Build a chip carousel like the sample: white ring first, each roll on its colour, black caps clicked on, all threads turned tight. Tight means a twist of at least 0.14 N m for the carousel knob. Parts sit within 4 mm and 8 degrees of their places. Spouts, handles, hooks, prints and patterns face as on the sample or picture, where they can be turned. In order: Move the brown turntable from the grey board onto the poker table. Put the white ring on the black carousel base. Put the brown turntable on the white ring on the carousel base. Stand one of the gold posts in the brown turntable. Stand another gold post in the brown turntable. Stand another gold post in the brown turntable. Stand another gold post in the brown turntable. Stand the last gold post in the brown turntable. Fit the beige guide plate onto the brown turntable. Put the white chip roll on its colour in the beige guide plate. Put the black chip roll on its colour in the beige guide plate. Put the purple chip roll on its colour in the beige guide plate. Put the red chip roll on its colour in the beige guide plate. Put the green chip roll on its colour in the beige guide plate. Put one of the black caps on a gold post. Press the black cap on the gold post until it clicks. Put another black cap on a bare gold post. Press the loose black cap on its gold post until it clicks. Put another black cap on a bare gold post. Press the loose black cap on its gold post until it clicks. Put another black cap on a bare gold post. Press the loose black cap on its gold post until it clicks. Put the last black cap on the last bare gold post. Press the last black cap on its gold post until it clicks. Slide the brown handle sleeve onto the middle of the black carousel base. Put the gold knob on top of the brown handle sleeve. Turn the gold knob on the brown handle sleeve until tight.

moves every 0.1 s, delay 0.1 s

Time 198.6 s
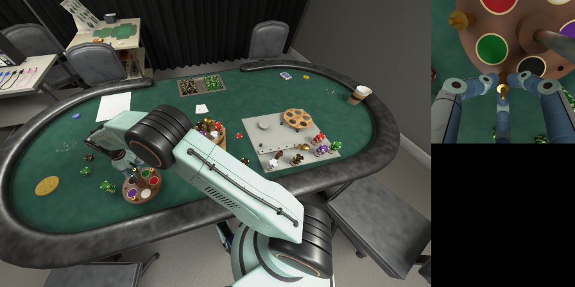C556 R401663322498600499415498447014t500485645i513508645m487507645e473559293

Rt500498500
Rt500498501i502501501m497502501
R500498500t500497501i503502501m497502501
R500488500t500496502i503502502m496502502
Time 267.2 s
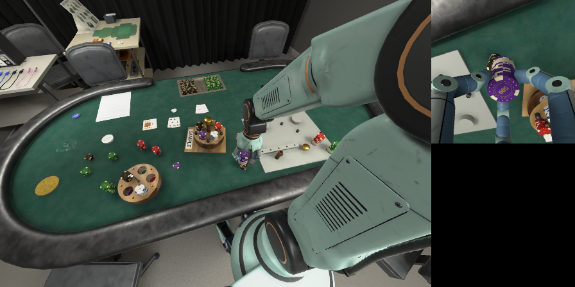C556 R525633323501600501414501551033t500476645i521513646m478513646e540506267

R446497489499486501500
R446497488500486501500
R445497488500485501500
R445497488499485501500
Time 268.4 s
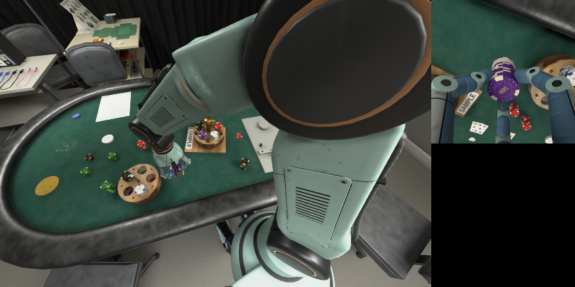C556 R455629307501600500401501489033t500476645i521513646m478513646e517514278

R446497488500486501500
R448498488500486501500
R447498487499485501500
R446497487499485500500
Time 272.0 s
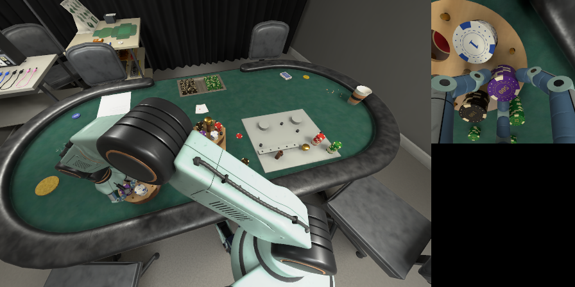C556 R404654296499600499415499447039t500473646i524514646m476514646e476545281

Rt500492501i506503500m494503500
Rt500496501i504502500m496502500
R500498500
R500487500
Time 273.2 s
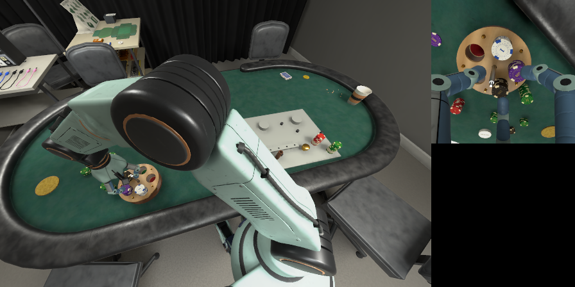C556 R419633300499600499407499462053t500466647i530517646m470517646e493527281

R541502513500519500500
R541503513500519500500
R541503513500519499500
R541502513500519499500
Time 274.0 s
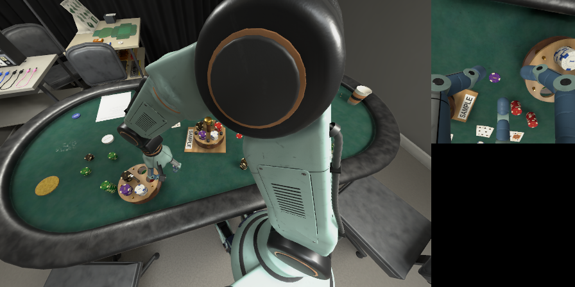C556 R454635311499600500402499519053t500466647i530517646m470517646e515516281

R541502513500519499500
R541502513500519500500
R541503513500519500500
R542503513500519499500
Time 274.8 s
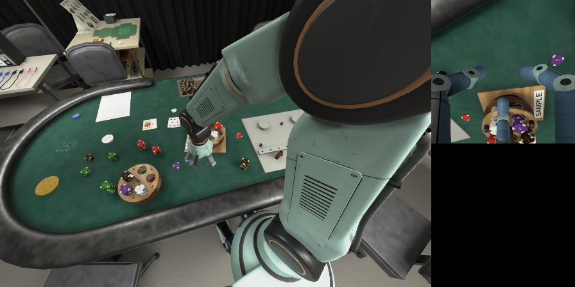C556 R490637322499600499428500570053t500466647i530517646m470517646e530511279

R541502513500519499500
R542502513500519499500
R542503513501519499500
R540503513501519499500
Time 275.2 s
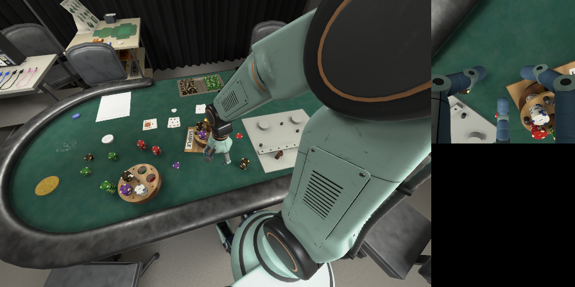C556 R508638327499600499451500587053t500466647i530517646m470517646e535510278

R540503513500519499500
R541503513500519499500
R542503513500519499500
R542502513500519499500
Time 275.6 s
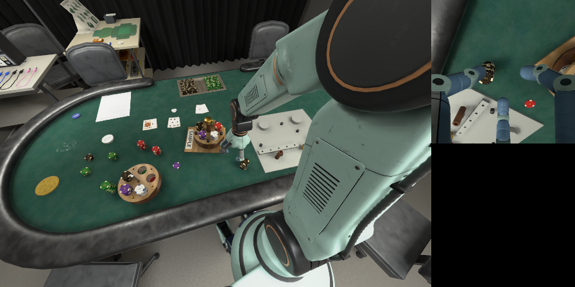C556 R526640333499600499478500598053t500466647i530517646m470517646e538510281

R541502513500519499500
R541503513500519499500
R540503513500519499500
R541503513501519499500
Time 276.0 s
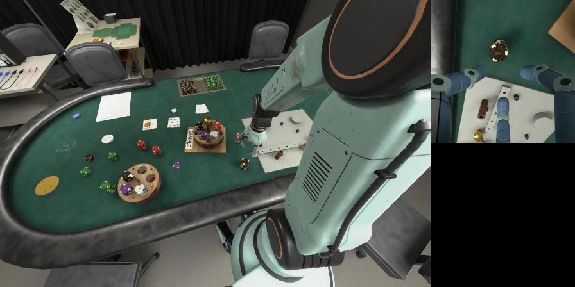C556 R544641338499600499507501600053t500466647i530517646m470517646e541511285

R541503513501519499500
R540503512500519499500
R541503512500519499500
R541503513500519499500
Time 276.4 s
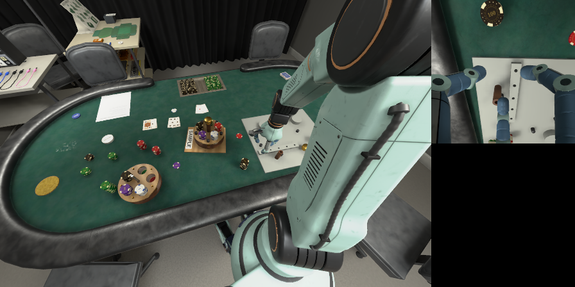C556 R562642344499600499535501594053t500466647i530517646m470517646e547514292

R541503513500519499500
R541503513500519499500
R541503512500519499500
R540503512500519499500
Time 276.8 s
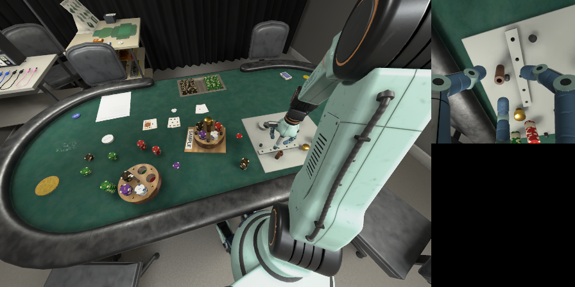C556 R579643349499600499560501580053t500466647i530517646m470517646e555517298

R541503513500519499500
R542503513501519499500
R541503512501519499500
R540503512500519499500
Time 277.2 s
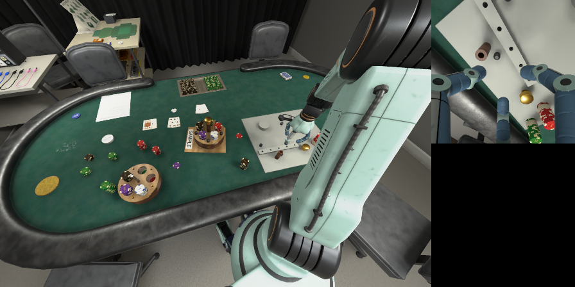C556 R595644354499600500578501562053t500466647i530517646m470517646e561521303

R540503513500518499500
R541503513500519499500
R540503512500519500500
R541503513501519500500
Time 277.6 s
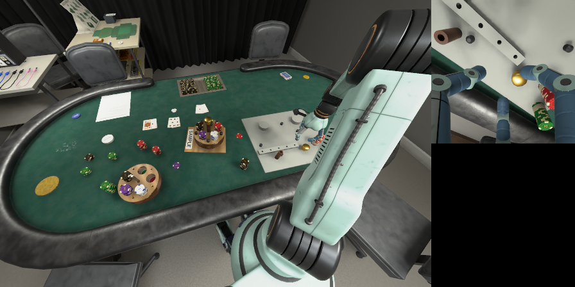C556 R615646360500600499594501534053t500466647i530517646m470517646e574529309

R541503513501519499500
R541503512500519499500
R540503512500518499500
R538504512500517499500
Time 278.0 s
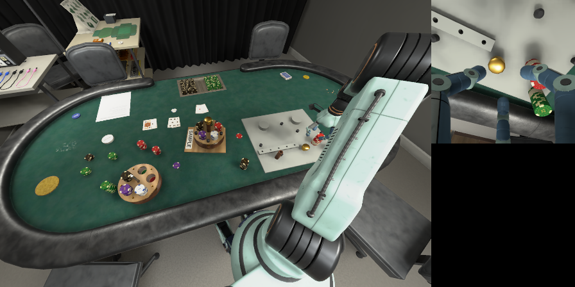C556 R633647365499600500600501505053t500466647i530517646m470517646e585539313

R533505510500514499500
R521503506501508500500
R507501502
R500500500500501499500
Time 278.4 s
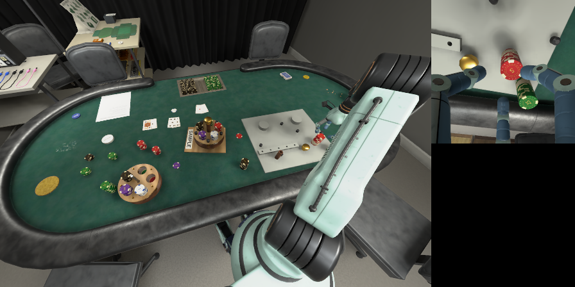C556 R645648369499600500599501489053t500466647i530517646m470517646e591545315

R499500500500500499500
R501500501
R506503502
R510505503
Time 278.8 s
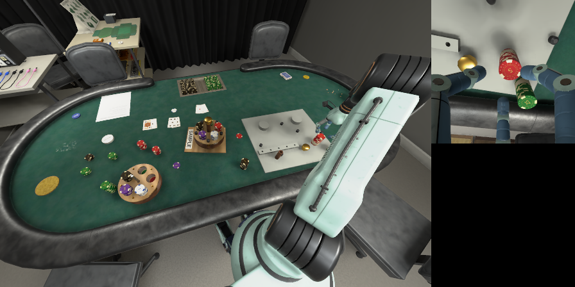C556 R645648369500600500599500489053t500466647i530517646m470517646e592546315

R507504502
hold
hold
R500510500
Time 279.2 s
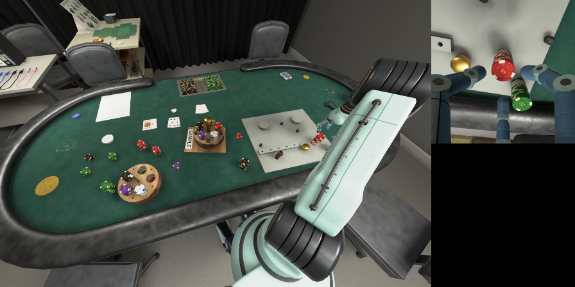C556 R647650370500600500599500489053t500466647i530517646m470517646e593547316

R500520501
R500523501
R500520500
R500517500
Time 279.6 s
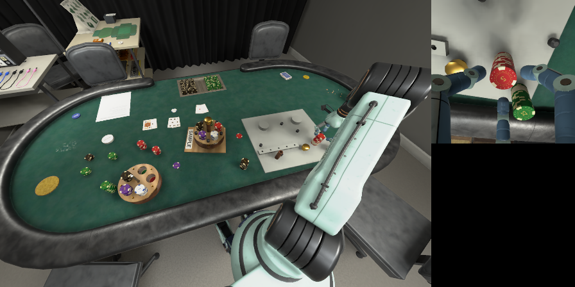C556 R648657370500600500599500489053t500466647i530517646m470517646e594551318

R500515500
R500508500
hold
hold
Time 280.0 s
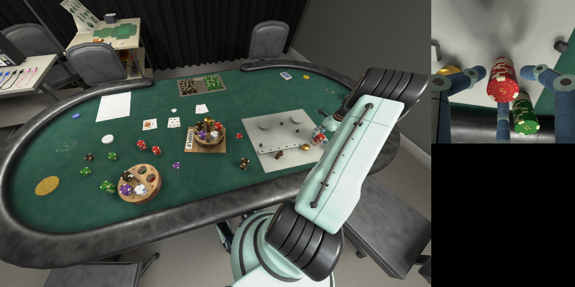C556 R647662370500600500599500489053t500466647i530517646m470517646e595553319

Rt500506500i495497500m504497500
Rt500512500i490494500m510494500
Rt500512500
Rt500505500i496498500m505497500
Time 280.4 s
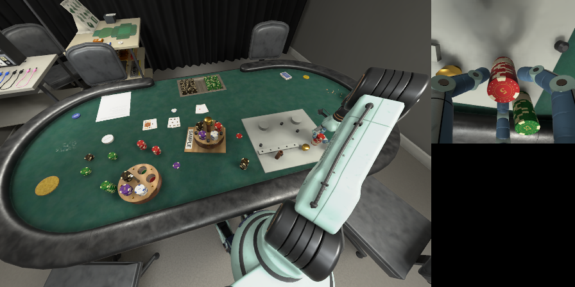C556 R647662370500600500599500489037t500474647i523513647m476514647e595553319

Rt500506498i494496498m506496498
R500501500t500518491i478487488m521487488
Rt500528484i466480477m533480477
Rt500530483i465480475m535479475
R500499500t500530482i464479473m536478473
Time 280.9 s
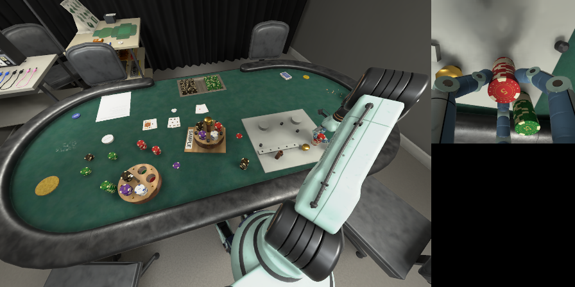C556 R647662370500600500599500489034t500477646i522513646m478514646e595553319

R500493500i463479473
R500487500m536477472
R500481500
R500477500
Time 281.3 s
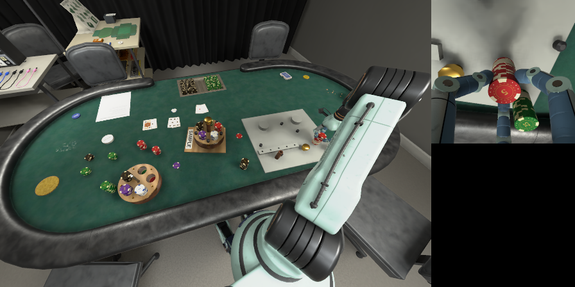C556 R647659370500600500599500489033t500477646i521513646m478514646e594551318

R501479500
R500484500
R500492500
hold
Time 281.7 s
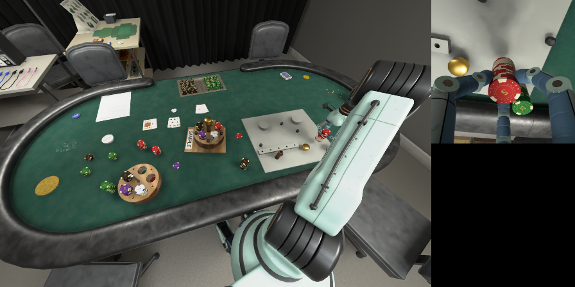C556 R648651370500600500599500489033t500477646i521513646m478514646e593548316

hold
R496489499
R491478498
R481476495500495500500
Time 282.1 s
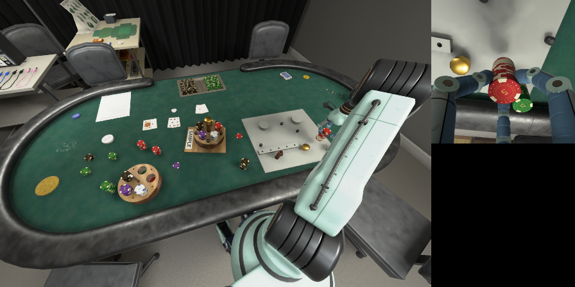C556 R646648369500600500599500489033t500477646i521513646m478514646e591545315

R473481493500490500500
R468488491500485500500
R466493491499482500500
R465497491499482500500
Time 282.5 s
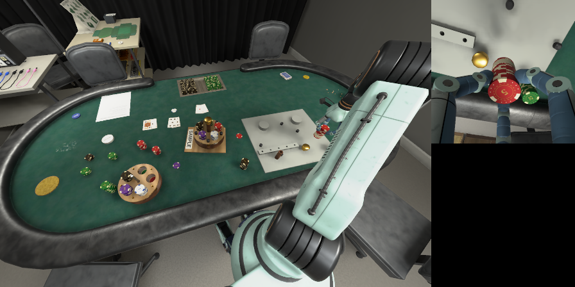C556 R634641366501600500600499506033t500477646i521513646m478514646e582535311

R466499491499482501500
R466499490500482501500
R466499491500482500500
R465499491500481500500
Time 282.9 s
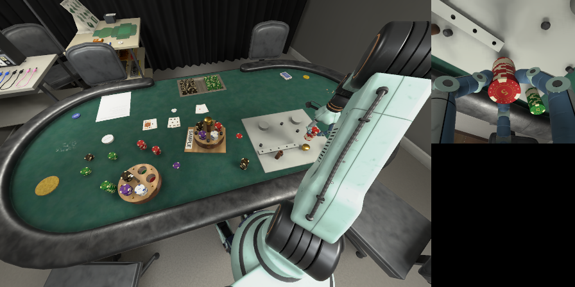C556 R619641362501600500594499533033t500477646i521513646m478514646e572528308

R465499491499481501500
R465499490499482501500
R465499490500482500500
R465499490500481500500
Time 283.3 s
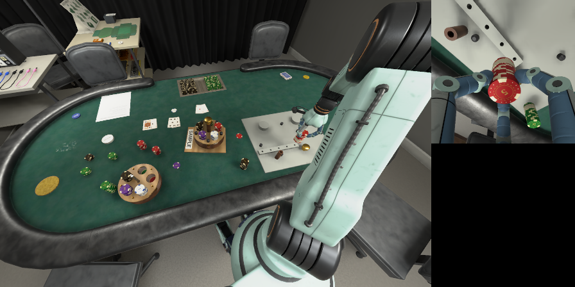C556 R604641358501600500582500558033t500477646i521513646m478514646e564522304

R466498491499481501500
R466499491499482501500
R466499491500482500500
R466499491500482500500
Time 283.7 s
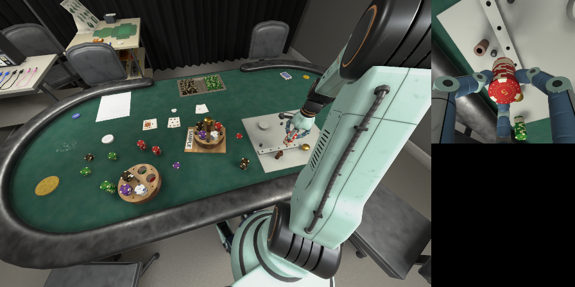C556 R589641354501600500562500578033t500477646i521513646m478514646e556518299

R465499491499482501500
R465499491499482501500
R465499490500481500500
R466499490500481500500t500529484i463479472m536476472
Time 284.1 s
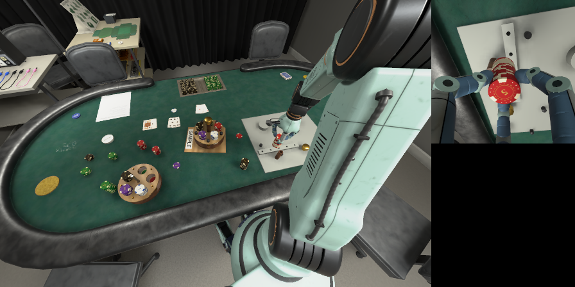C556 R576640351501600499541500591033t500477646i521513646m478514646e551516296

R466499491500482501500
R466499491499482501500
R465499490499481501500
R465499491500481500500
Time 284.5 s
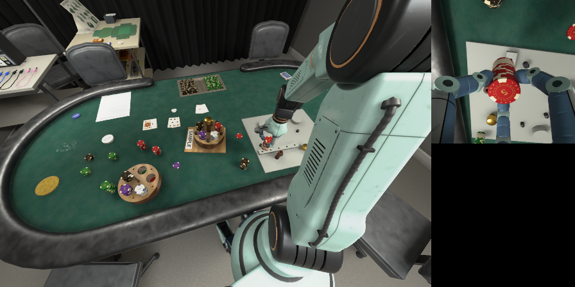C556 R559640346501600499511501599033t500477646i521513646m478514646e544513290

R466499491500482500500
R465499491499482501500
R466499491499482501500
R466499490500482501500
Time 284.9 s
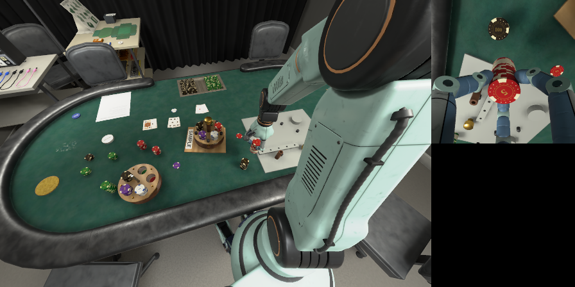C556 R544640342502600499483501599033t500477646i521513646m478514646e540512286

R466499490500482501500
R465499490499481501500
R464500491499481500500
R465500491500482500500
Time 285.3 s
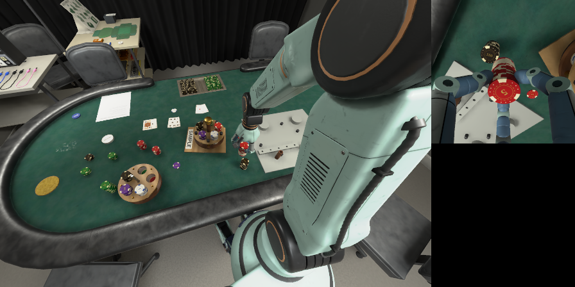C556 R529640338502600499456502590033t500477646i521513646m477514646e537511284

R466499491500482501500
R465499490499481501500
R465499491499482501500
R465499491499481501500
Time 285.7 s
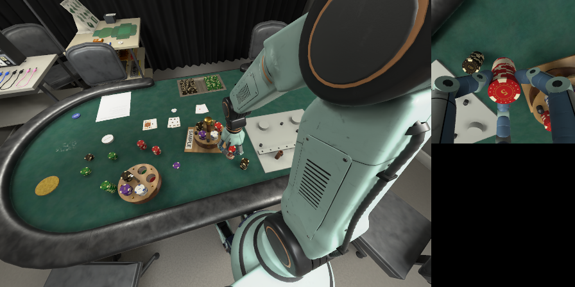C556 R516640335502600499436502577033t500477646i521513646m477514646e534511283

R465499490499481501500
R466500490500482501500
R465500490500482501500
R465499490499482500500
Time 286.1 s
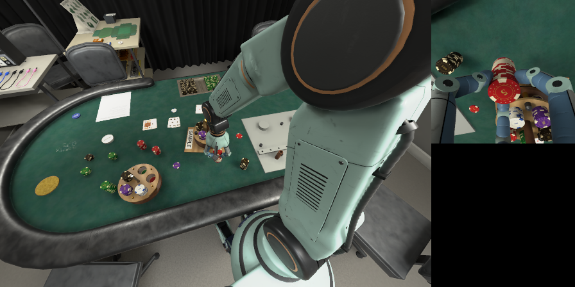C556 R499640330502600499415502553033t500477646i521513646m477514646e529512284

R465499491499481500500
R465500491499481501500
R465499490500481501500
R466499490500482501500
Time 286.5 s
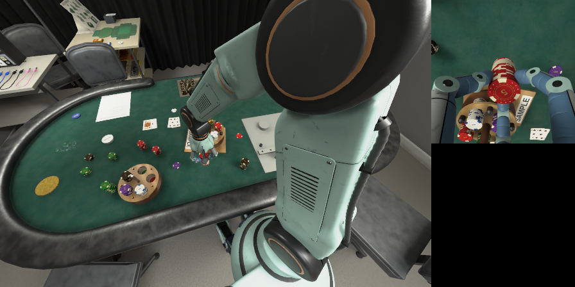C556 R483640326502600499404502527033t500477646i521513646m477514646e523514285

R466499490499482501500
R465500491499481500500
R465500491499482500500
R466500490499482501500
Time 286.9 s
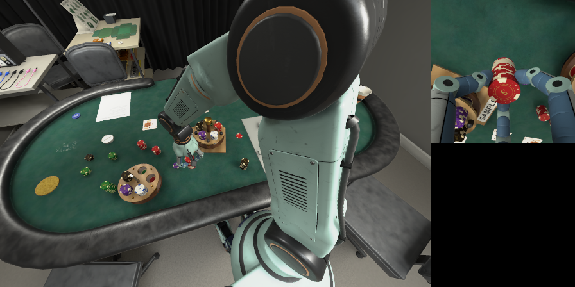C556 R468639322503600499400503499033t500477646i521513646m477513646e515517286

R466499490500482501500
R466499491500482501500
R465499491499481501500
R466499491499482501500
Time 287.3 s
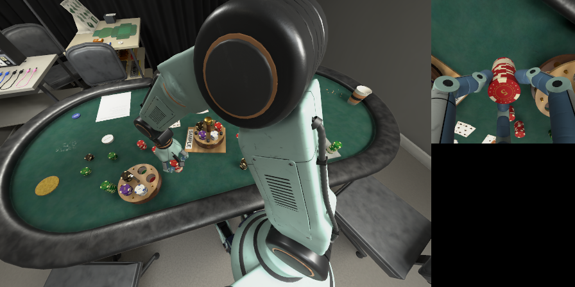C556 R453639318502600499404502472033t500477646i521513646m477513646e507521286

R466500490499482501500
R467500490500482500500
R466500490500482500500
R467501491499484501500
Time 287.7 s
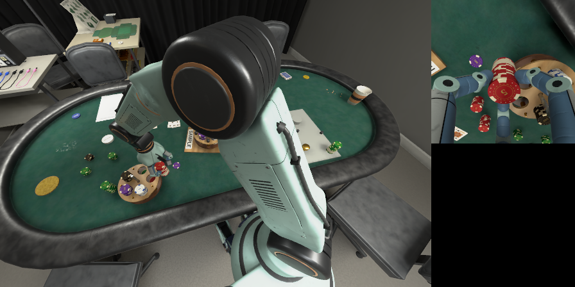C556 R438639314503600499416502446033t500477646i521513646m477513646e499526286

R470502492499486501500
R481501495500491501500
R494500498
hold
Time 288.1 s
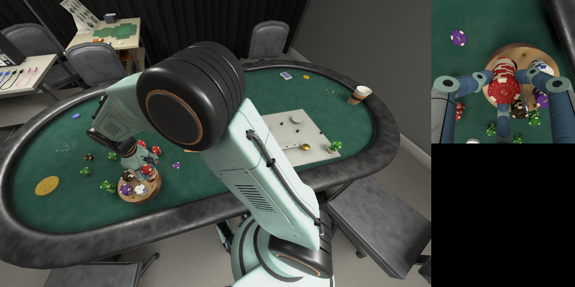C556 R428640311502600499426501433033t500477646i521513646m477513646e494530286

Ri464478472m537476471
R499500500
R494502499
R490504497
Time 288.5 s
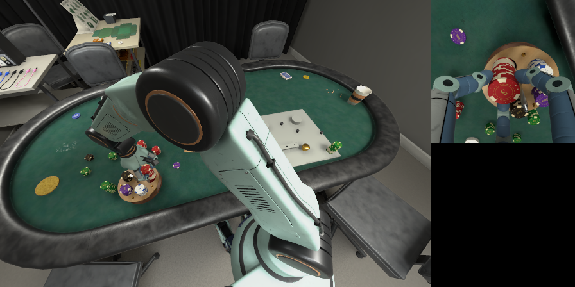C556 R427640311502600499426501433033t500477646i521513646m478513646e493530286

hold
R498501499
hold
hold
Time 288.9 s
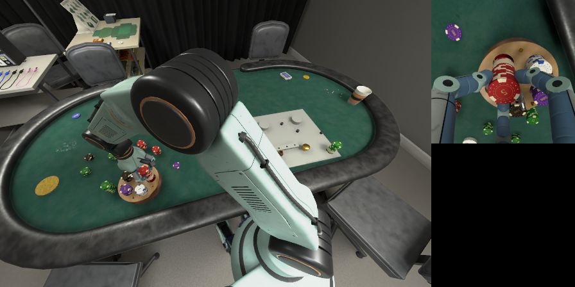C556 R425641311502600499426501433033t500477646i521513646m478513646e491531286

R501505500501502501500
R502511499502504503500
R501512499501503503500
R501509500
